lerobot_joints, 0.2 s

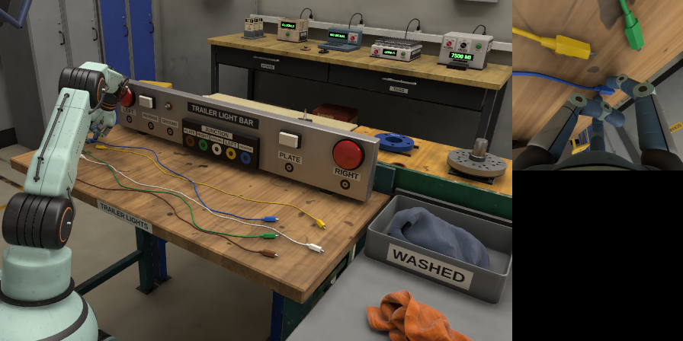R joints -37 36 62 18 65 -77, 466 462 871, -12 41 -90, -24 87 43, 34, tips 0 29 102, 20 11 147, -20 11 147. Torso joints 93. Base. Camera -487 -884 1485, 76 50 -42, 57 -82 4
{"j1.pos": -36.9, "j2.pos": 35.8, "j3.pos": 61.6, "j4.pos": 18.0, "j5.pos": 64.9, "j6.pos": -76.6, "grip.pos": 24, "thumb_x.pos": 0.0, "thumb_y.pos": 28.7, "thumb_z.pos": 102.2, "index_x.pos": 19.9, "index_y.pos": 11.4, "index_z.pos": 146.7, "middle_x.pos": -19.9, "middle_y.pos": 11.5, "middle_z.pos": 146.7, "t1.pos": 93.0, "forward.pos": 0.0, "left.pos": 0.0, "turn_left.pos": 0.0}

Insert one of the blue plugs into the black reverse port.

{"j1.pos": -37.0, "j2.pos": 35.8, "j3.pos": 61.6, "j4.pos": 18.0, "j5.pos": 64.9, "j6.pos": -76.6, "grip.pos": 17, "thumb_x.pos": 0.0, "thumb_y.pos": 28.7, "thumb_z.pos": 102.2, "index_x.pos": 10.9, "index_y.pos": 6.4, "index_z.pos": 144.2, "middle_x.pos": -11.4, "middle_y.pos": 6.5, "middle_z.pos": 144.2, "t1.pos": 93.0, "forward.pos": 0.1, "left.pos": 0.0, "turn_left.pos": 0.0}
